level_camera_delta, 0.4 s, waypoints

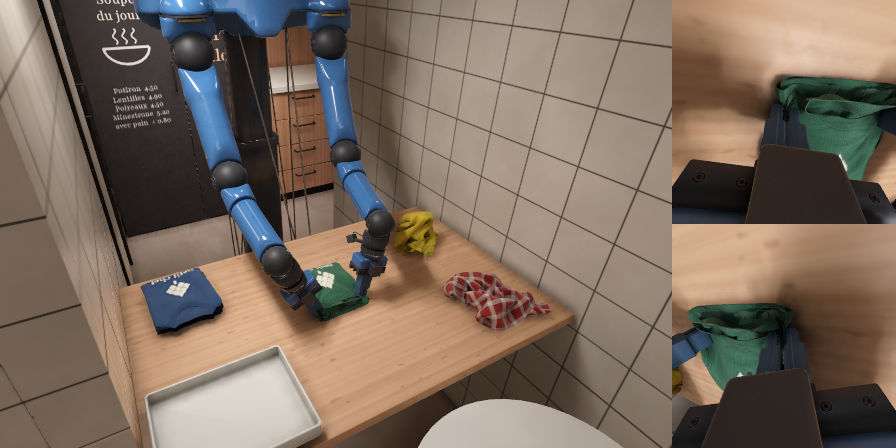R -45 809 879, 41 88 22, -78 47 -42, 8. L 80 809 955, -21 97 -13, -85 -25 -46, 5. Base. Camera 829, 1 52 86, 100 -1 0

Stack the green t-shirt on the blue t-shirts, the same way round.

R499496502499500500501 L499498503499500499495 B500500500
